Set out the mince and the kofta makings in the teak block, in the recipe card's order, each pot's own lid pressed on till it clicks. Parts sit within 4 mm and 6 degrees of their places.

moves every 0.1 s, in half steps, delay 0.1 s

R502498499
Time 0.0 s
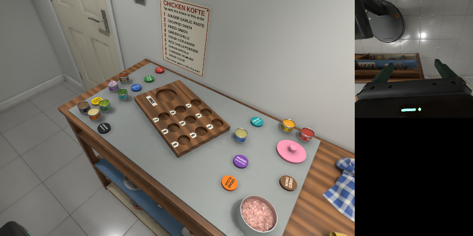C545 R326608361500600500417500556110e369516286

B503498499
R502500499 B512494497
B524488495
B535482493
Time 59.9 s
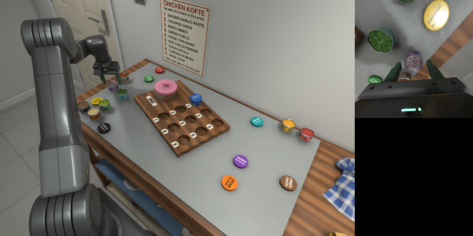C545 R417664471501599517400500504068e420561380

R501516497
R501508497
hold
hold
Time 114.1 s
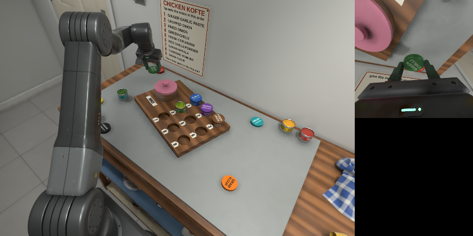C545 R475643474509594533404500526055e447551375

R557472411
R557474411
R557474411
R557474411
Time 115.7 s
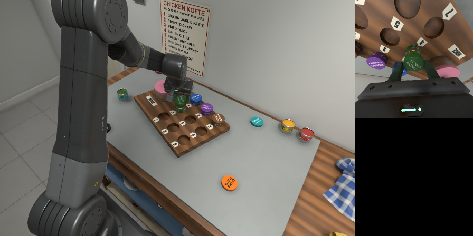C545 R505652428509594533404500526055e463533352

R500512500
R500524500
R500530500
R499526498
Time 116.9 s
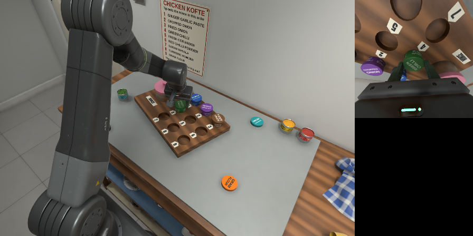C545 R505658428509594533404500526055e464536355

hold
hold
R501504497
R501510497500500500514
hold
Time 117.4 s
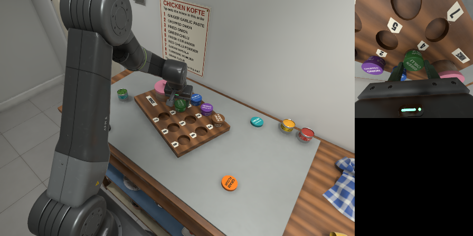C545 R506658428509594533404500526055e464536356

hold
R499500498
hold
hold
R499478498
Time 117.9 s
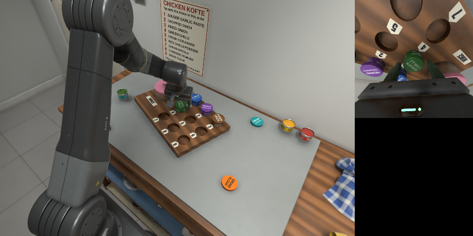C545 R505659428509594533404500526069e464537356

R497456499
R482432504500498500500
R463426510498498501503
R433450521496496502500
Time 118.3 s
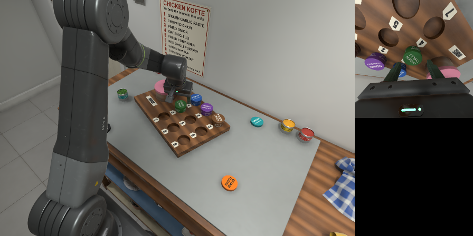C545 R503649429509594533403500526069e460531350

R410486529494494501500
R400504536492494501496
R397508535493494503500
R396510533495494502500
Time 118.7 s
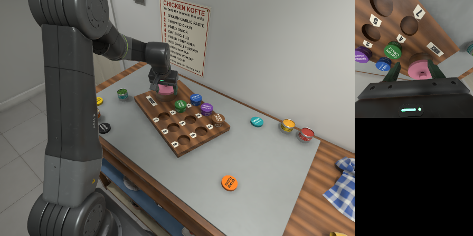C545 R484645436507596528403500522072e451532353

R396510533495494502507
R398508532494494501500
R398508532492494501500
R398508532493494503500
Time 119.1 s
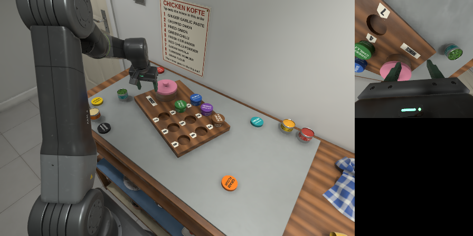C545 R460648445505597523402501517068e441536359

R399508534495494502500
R401508533495494502500
R406510529495494502500
R431516522496494502500
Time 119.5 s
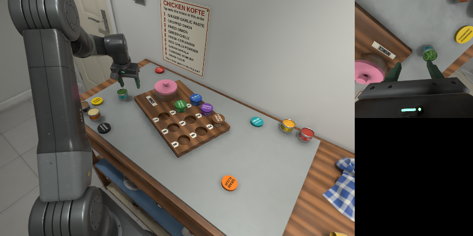C545 R438650452503598518401500513068e432541365

R459522512
R484516503
R495504498500500500500
hold
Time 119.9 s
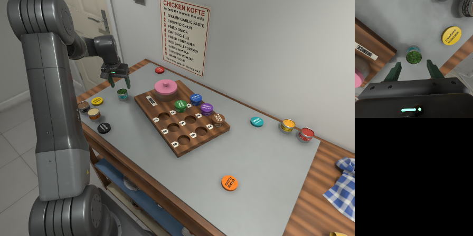C545 R433654454502598517401500512068e429544367

hold
R501510497
R502524499
R502536499
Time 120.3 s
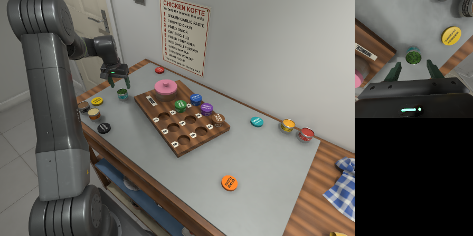C545 R433655454502598517401500512068e428545368

R501542497
R500538496
R500528496500500500469
R499514498
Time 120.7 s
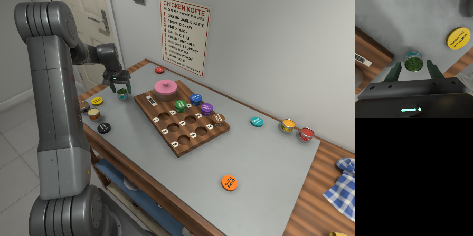C545 R433664454502599517401500512068e428549372

R501506497
hold
R501500497
hold
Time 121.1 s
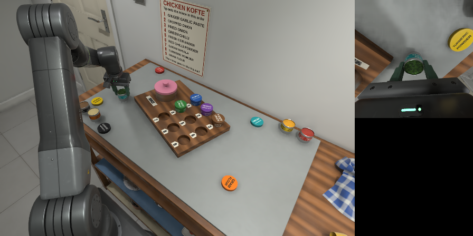C545 R433665454502599517401500512048e428549372

hold
R501496497
R501488497
R501470497
R499452498
R499444498
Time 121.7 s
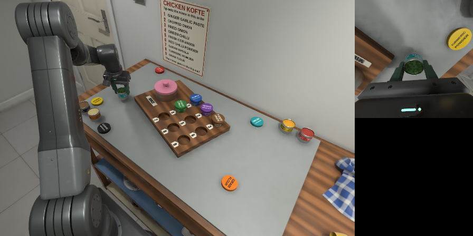C545 R433660454502598517401500512048e428547370

R501450497
R501470497
R499488498
hold
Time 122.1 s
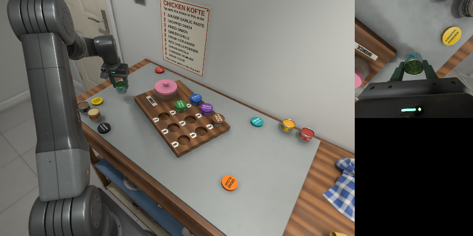C545 R433654454502599517401500512048e429544367

hold
R513486490
R529476483500502500500
R556472469501506502500
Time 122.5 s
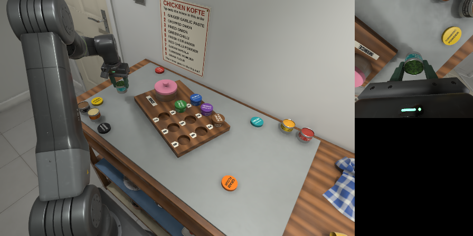C545 R437651452502599517401500513048e430542366

R580478458500508500500
R592484451500508500500
R594488450500508500500
R596490449500510500500
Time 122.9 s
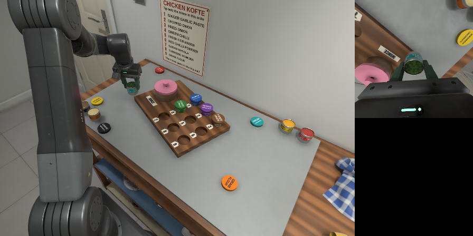C545 R454648444503598517402500518048e439536359

R596490449499510498500
R596492449499508498500
R596490449500508500500
R596490449500510500500
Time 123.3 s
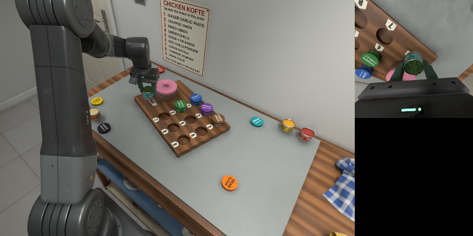C545 R474647433504599517403500524048e448532354

R596490449499510498500
R596490449499508498500
R596490449500508500500
R596490449500510500500
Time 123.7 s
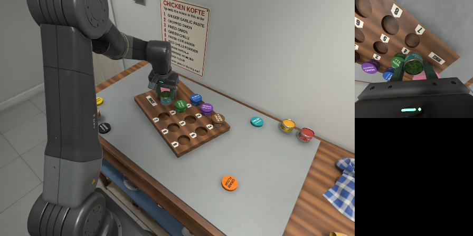C545 R495645422505599516405500531048e457530348

R594496450500510500500
R588512452499508498500
R578530459499508498500
R550540474
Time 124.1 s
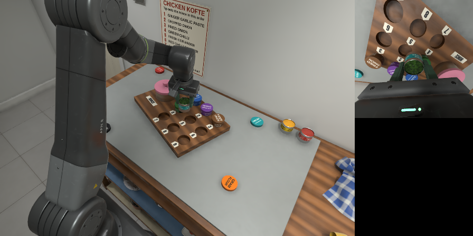C545 R513648413506599516407500537048e466531347

R522538486
R506522493
hold
hold
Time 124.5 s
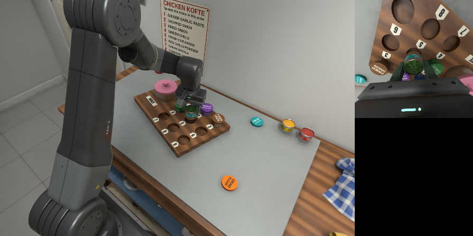C545 R517653411507599515407500538048e469533349

R497498499
hold
hold
R499512498
R500526500
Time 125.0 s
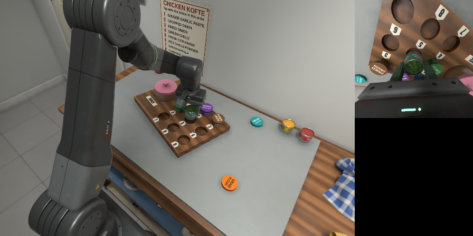C545 R516654411507599516407500538048e469533349

R500532500
R497530499
R497526497502500499500
R499524498502500499515
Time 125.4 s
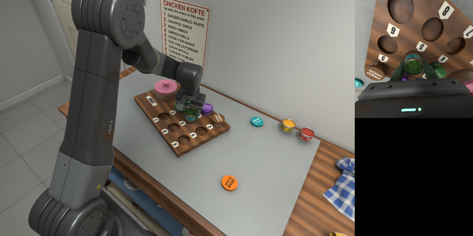C545 R516660411507599515407500538048e471536353

R501514497
hold
R499500498
hold
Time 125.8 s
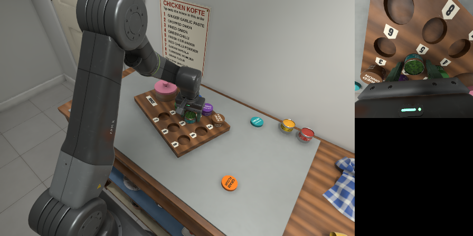C545 R516663411507598516407500538063e471537354

hold
R499478498
R501456497
R514430498500502500500
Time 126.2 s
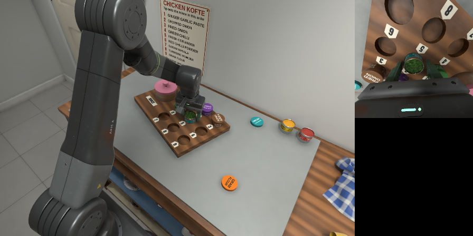C545 R517657411507598516407500538063e470535351

R535422500500506500511
R566444501500510500500
R593478503500512500500
R606504503500512500500
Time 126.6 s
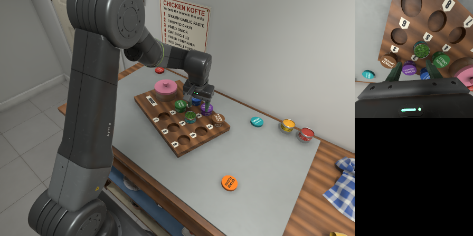C545 R529648412508598516410500543063e474534348

R608514502500512500500
R607518501500514500500
R606520501500514500500
R606520501500514500500
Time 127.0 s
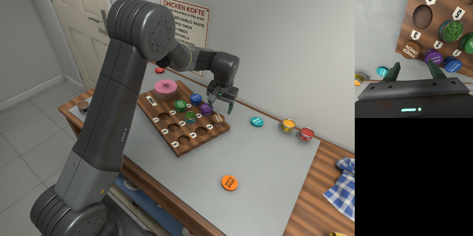C545 R553651412508599514414500552074e488544353

R606518503501514497500
R606518503501514497500
R604520502502514499500
R604522502500514500500
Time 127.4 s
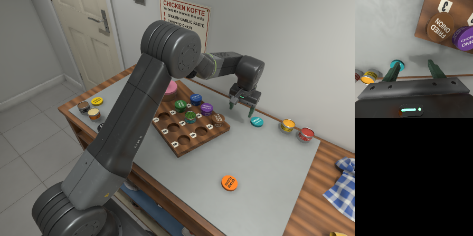C545 R578656413510599514421499561074e501557356

R597524503499512498500
R572526501501508497500
R544524500502506499500
R520512500
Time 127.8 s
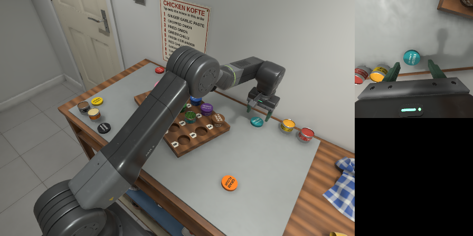C545 R592661413511599513425500566074e512571359

hold
hold
hold
hold
hold
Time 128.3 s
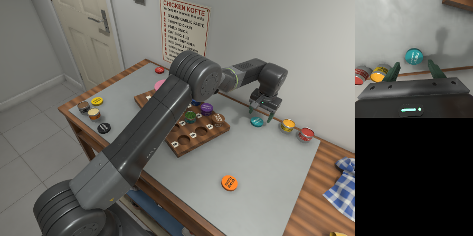C545 R593662413511599513425500566074e512572359

R496498500
R496498502
hold
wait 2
R497514497
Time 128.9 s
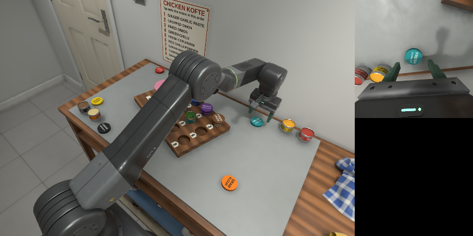C545 R592662414511599513425500566074e512572359

R497532497
R497540497
R497532499499500498469
R497520499
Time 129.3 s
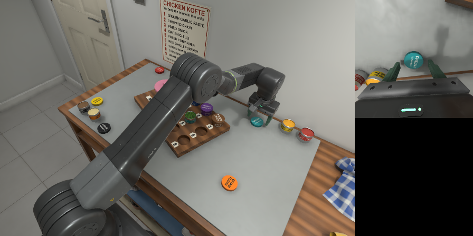C545 R592669413511599513425500566074e513575360

R498508501
R499502498
hold
hold
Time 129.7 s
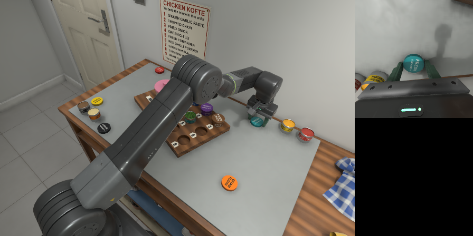C545 R592671413512598513425500566055e513576360

hold
R497494499
R497486499
R497474499
R497466499
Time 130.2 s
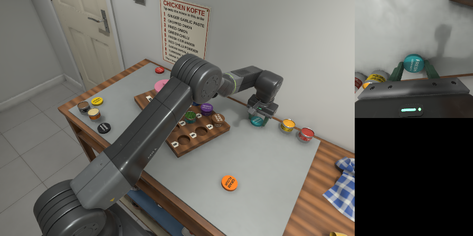C545 R592667413512599513425500566055e513575360

R499464498
R500466500
R498476501
R497490499
